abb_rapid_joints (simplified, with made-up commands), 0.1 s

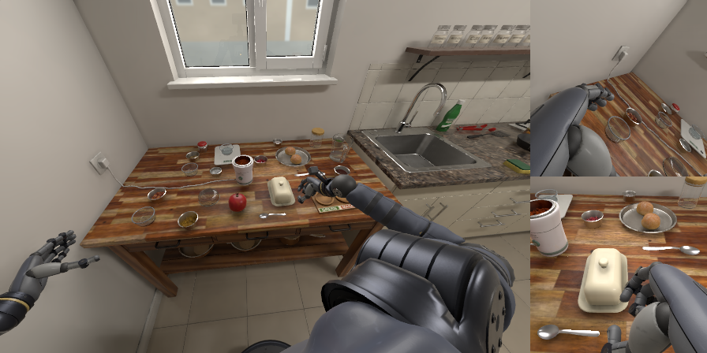R joints -34 53 27 115 47 -48 67, 442 -462 138, 36 44 -82, 71 -70 -7, 20, tips 17 22 107, 17 69 108, 7 44 74, -10 40 66, -21 39 60. L joints 11 29 -5 103 58 -38 53, 608 204 221, 38 -87 -32, -92 -40 1, 96, tips 15 23 117, 21 -117 117, 4 -117 118, -13 -118 115, -27 -112 97. Torso joints 822. Base. Head -37 41. Camera 118 -51 682, 60 -45 -66, -60 -80 0
T_ROB_R: MoveAbsJ [-34.1,53.4,27.4,115.4,47.2,-47.7,67.4], v10, fine, tool0;
T_ROB_R: g_MoveTo 19.7;
T_ROB_R: Set_thumb [16.9,22.0,106.6];
T_ROB_R: Set_index [17.0,69.5,107.7];
T_ROB_R: Set_middle [6.5,43.9,74.5];
T_ROB_R: Set_ring [-10.0,39.9,66.3];
T_ROB_R: Set_little [-21.0,38.8,60.0];
T_ROB_L: MoveAbsJ [10.6,29.1,-5.0,103.2,58.3,-38.1,52.7], v10, fine, tool0;
T_ROB_L: g_MoveTo 96.0;
T_ROB_L: Set_thumb [15.3,23.1,117.1];
T_ROB_L: Set_index [21.1,-116.8,117.4];
T_ROB_L: Set_middle [3.7,-117.1,118.5];
T_ROB_L: Set_ring [-12.8,-117.9,114.9];
T_ROB_L: Set_little [-27.3,-111.6,97.0];
Set_torso [822.4];
Set_base [0.0,0.0,0.0];
Set_head [-36.7,41.1];

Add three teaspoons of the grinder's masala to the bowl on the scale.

T_ROB_R: MoveAbsJ [-25.1,56.3,12.8,111.8,40.8,-46.0,66.0], v600, fine, tool0;
T_ROB_R: g_MoveTo 17.7;
T_ROB_R: Set_thumb [16.6,23.1,106.5];
T_ROB_R: Set_index [16.7,67.8,108.0];
T_ROB_R: Set_middle [6.2,43.9,75.1];
T_ROB_R: Set_ring [-10.2,40.0,65.7];
T_ROB_R: Set_little [-20.7,38.8,59.9];
T_ROB_L: MoveAbsJ [10.6,29.1,-5.0,103.2,58.4,-38.1,52.7], v10, fine, tool0;
T_ROB_L: Set_thumb [14.7,23.3,117.1];
T_ROB_L: Set_index [20.7,-117.5,116.9];
T_ROB_L: Set_middle [3.8,-117.2,118.4];
T_ROB_L: Set_little [-28.3,-114.0,95.4];
